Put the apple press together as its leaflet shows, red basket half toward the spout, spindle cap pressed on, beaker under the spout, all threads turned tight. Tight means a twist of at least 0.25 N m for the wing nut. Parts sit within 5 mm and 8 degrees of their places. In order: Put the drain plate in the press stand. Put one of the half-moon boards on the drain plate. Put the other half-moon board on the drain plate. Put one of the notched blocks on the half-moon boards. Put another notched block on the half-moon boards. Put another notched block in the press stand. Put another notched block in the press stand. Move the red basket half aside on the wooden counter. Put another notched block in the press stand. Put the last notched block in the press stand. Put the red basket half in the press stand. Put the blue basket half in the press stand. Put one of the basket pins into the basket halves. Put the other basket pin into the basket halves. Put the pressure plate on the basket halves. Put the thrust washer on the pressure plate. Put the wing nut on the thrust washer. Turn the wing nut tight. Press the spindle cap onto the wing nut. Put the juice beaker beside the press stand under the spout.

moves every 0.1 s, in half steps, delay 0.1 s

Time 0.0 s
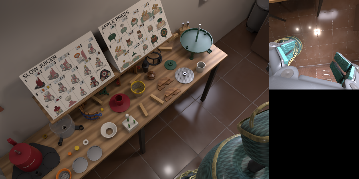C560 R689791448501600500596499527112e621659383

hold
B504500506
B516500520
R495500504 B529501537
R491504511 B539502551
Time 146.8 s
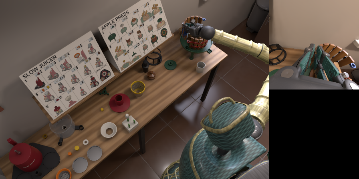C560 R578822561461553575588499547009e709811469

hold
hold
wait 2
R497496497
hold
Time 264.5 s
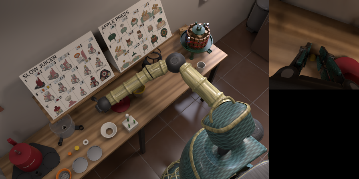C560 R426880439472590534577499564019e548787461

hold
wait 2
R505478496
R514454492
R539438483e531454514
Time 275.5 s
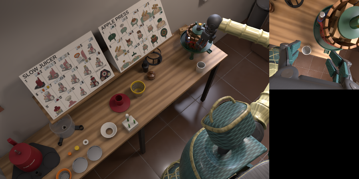C560 R603834525494600508577499564089e713784463

R501582452492500492500
R502576456490500494500
R503558466493500496500
R502540477495498495500
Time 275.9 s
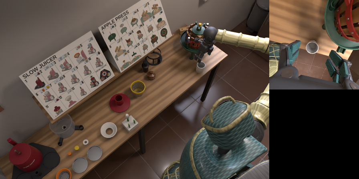C560 R604853514500600501577499564089e714787463

R499520488
hold
R499498498
hold
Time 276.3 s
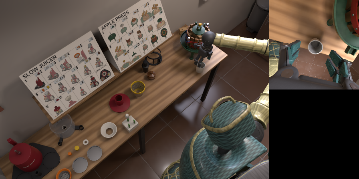C560 R604855513502600499576499565089e714788464

hold
hold
hold
R500500500
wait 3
R500520500500502500485e500514500
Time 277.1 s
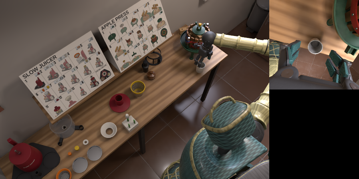C560 R604856513501600500576499565089e714788463

R501544502e499520502
R501556504
R501554504
R500544500
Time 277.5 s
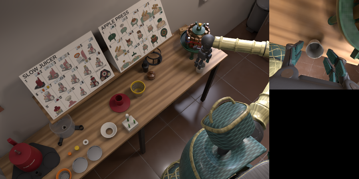C560 R605867514502600499577499564074e713791464

R499532498
R499518498
hold
hold
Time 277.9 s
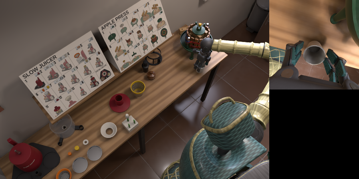C560 R605871514502600499576499564074e713792465

R499498498502500499478
hold
hold
hold
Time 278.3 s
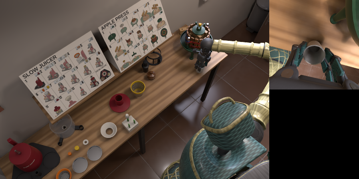C560 R605871514502600500576499564056e713792465

hold
hold
R500476500
R502452501
R521436507
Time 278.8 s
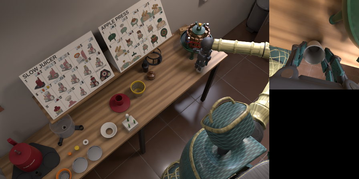C560 R606864514502600500576499564056e713791464

R546438516
R572472528e546524465
R586512534e546538465
R591538535e546540463
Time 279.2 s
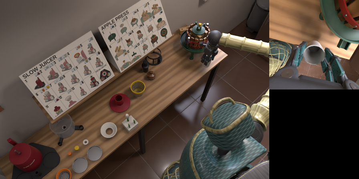C560 R620860519501600500576499564056e722795457

R582544534
R551536536
R517526539
R488516539
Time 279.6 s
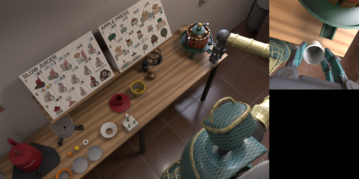C560 R631868528501600499576499564056e726799454

R474508534
R471502529
R475502523
R485502514501502502500
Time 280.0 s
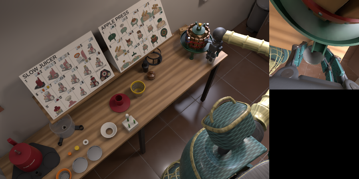C560 R626870535502600500576499564056e719795460

hold
hold
hold
hold
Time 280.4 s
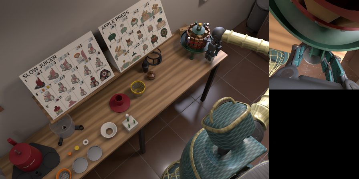C560 R626870535501600499577500564056e719795460

hold
hold
R499498498
hold
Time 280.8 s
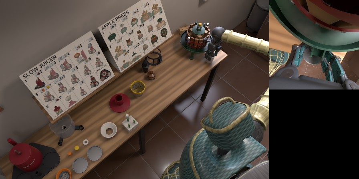C560 R626870535501600500577500564056e719795460

R498498499
hold
hold
R499500498
R498504501
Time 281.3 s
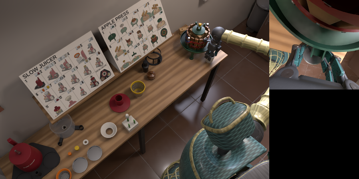C560 R626870535501600500577500564056e719795460

R498506501
R498508501
R499506498502500499500
R499498498500500500500
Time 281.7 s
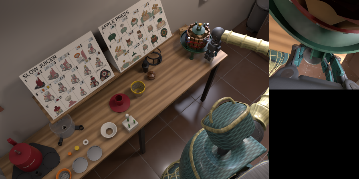C560 R625871535501600500577499564056e718795461

hold
hold
hold
hold
hold
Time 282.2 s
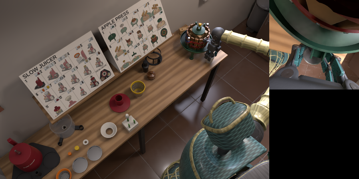C560 R625871535501600500577500564056e718795461

R500498500502500499518
hold
R498498499
R498500499
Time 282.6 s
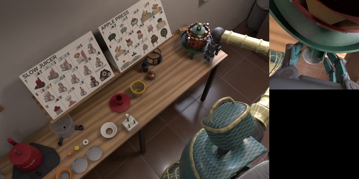C560 R625871535501600500577499564074e718795460

R501496496
R510482485
R520468474
R525458468
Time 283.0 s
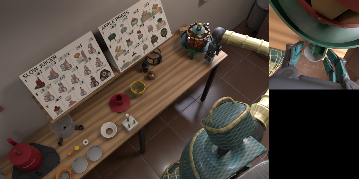C560 R628868532501600500577499564074e722796458

R526452468
R525440468505500505500
R523424471513500511500
R521408471519500516500
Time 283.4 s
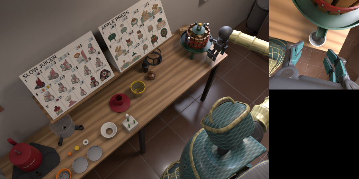C560 R633854526497600506577499564074e731800448

R520402474521500517538
R520400476522500519500
R520400474522500519500
R520404476522500519500
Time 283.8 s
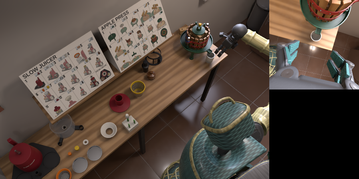C560 R638833520483596523577499564112e740810436

R517414479519500516500
R512436484513500511500
R508458490510500508500
R501478496
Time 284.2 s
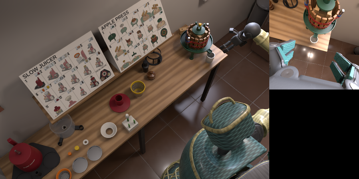C560 R641818516474590534577498563112e744817430

hold
hold
R499500498
hold
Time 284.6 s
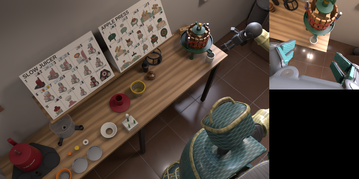C560 R641817516474590534577499563112e744817430

hold
R500500500
hold
R500500500
hold
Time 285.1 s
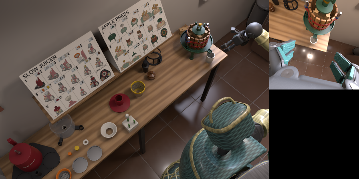C560 R642817516474590534577499563112e744817430

hold
hold
hold
hold
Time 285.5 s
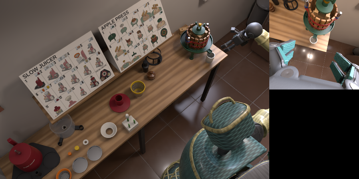C560 R641817516474590534577499563112e744817430

hold
hold
hold
hold
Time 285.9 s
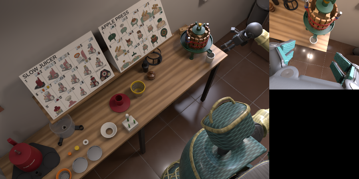C560 R641817516474590534577499563112e744817430

done
